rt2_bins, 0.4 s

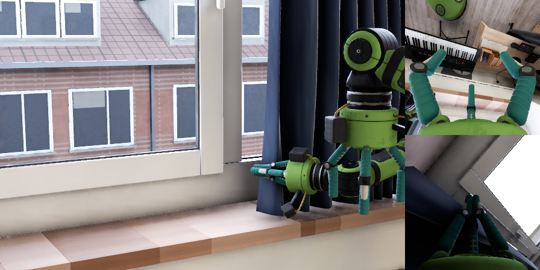R 668 -256 1392, 96 -29 -2, 29 94 17, 2. L 404 214 1447, 0 0 -100, 0 100 0, 102. Camera 371 1170 1689, 29 -95 -15, -96 -29 -1

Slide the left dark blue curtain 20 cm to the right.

0 124 123 128 128 128 128 255 128 128 128 128 128 128 0
